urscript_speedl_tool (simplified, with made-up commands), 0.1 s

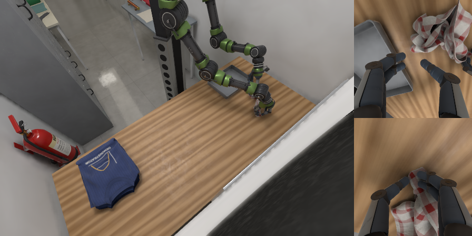R 513 1031 639, 0 100 0, -97 0 26, 15, tips 0 -16 146, 12 16 146, -12 17 146. L 475 941 842, 0 100 0, 19 0 -98, 30, tips 0 24 145, 12 -23 147, -12 -23 146. Base. Camera 1049, -7 85 52, 100 8 0

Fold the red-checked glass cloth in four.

right: speedl(in_tool([0.009, 0.008, -0.002, 0.00, 0.00, 0.00]), a=5)
right: rq_move(240)
right: set_thumb([0.000, 0.011, 0.001])
right: set_index([0.000, -0.016, 0.001])
right: set_middle([0.000, -0.017, 0.001])
left: speedl(in_tool([0.000, 0.000, 0.000, 0.00, 0.00, 0.00]), a=5)
left: rq_move(194)
left: set_thumb([0.000, 0.000, 0.000])
left: set_index([0.000, 0.000, 0.000])
left: set_middle([0.000, 0.000, 0.000])
set_base([0.000, 0.000, 0.00])
